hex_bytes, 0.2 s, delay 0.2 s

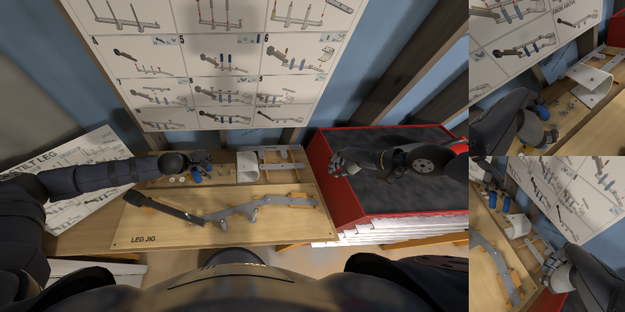R 348 470 277, -9 100 -1, -47 -3 88, 3, tips 15 38 125, 21 56 125, 4 56 125, -13 57 122, -28 58 109. L -116 583 363, 25 97 -1, -18 3 -98, 30, tips 15 -16 124, 16 -78 125, 6 -44 74, -10 -40 66, -21 -39 59. Base. Camera 721, 0 81 59, 100 0 0

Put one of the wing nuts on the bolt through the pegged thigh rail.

800800800800800800F718008008008008008008008008008008008008008008008D66F89B981184E7ADA38800800800800800800800800800800800800800800800800800800
